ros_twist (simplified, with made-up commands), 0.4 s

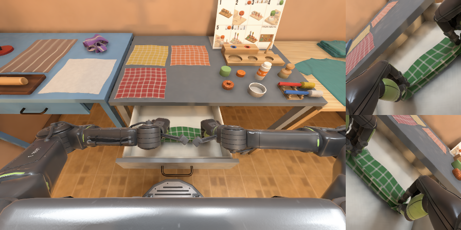R 357 -145 765, 0 0 -100, 98 19 0, 0, tips 14 32 124, 18 44 123, 6 45 63, -10 43 56, -22 42 51. L 357 35 773, 0 0 -100, -99 17 0, 0, tips 15 -48 120, 22 -50 126, 4 -46 125, -13 -47 122, -28 -49 109. Base. Head 0 54. Camera 94 -1 1305, 58 0 -81, 0 -100 0

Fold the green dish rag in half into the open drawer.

right_twist: {linear: {x: -0.016, y: 0.002, z: -0.013}, angular: {x: 0.00, y: 0.00, z: 0.00}}
right_gripper: {position: 0.000}
right_thumb: {thumb_x: 0.000, thumb_y: 0.000, thumb_z: 0.000}
right_index: {index_x: 0.000, index_y: 0.000, index_z: 0.000}
right_middle: {middle_x: 0.000, middle_y: 0.000, middle_z: 0.000}
right_ring: {ring_x: 0.000, ring_y: 0.000, ring_z: 0.000}
right_little: {little_x: 0.000, little_y: 0.000, little_z: 0.000}
left_twist: {linear: {x: -0.015, y: 0.000, z: -0.019}, angular: {x: 0.00, y: 0.00, z: 0.00}}
left_gripper: {position: 0.000}
left_thumb: {thumb_x: 0.000, thumb_y: 0.000, thumb_z: 0.000}
left_index: {index_x: 0.000, index_y: 0.000, index_z: 0.000}
left_middle: {middle_x: 0.000, middle_y: 0.000, middle_z: 0.000}
left_ring: {ring_x: 0.000, ring_y: 0.000, ring_z: 0.000}
left_little: {little_x: 0.000, little_y: 0.000, little_z: 0.000}
cmd_vel: {linear: {x: 0.000, y: 0.000}, angular: {z: 0.000}}
head: {pan: 0.00, tilt: 0.00}
